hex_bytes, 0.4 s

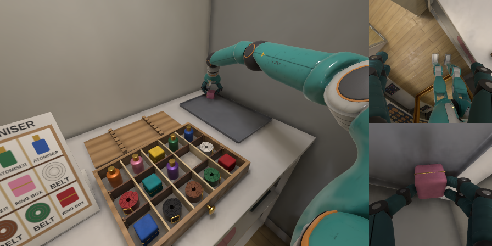R 155 438 935, 7 90 42, -94 -8 33, 42, tips 0 -29 145, 12 30 146, -12 30 147. L -171 261 -156, -1 100 0, 7 0 100, 126, tips 0 75 145, 12 -74 147, -12 -74 147. Base. Camera 1323, -1 58 81, 100 2 0

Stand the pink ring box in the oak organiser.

7AE819724800800800C9880080F7FB800800800800800800800800800800800800000800800800800800800800800800800800800
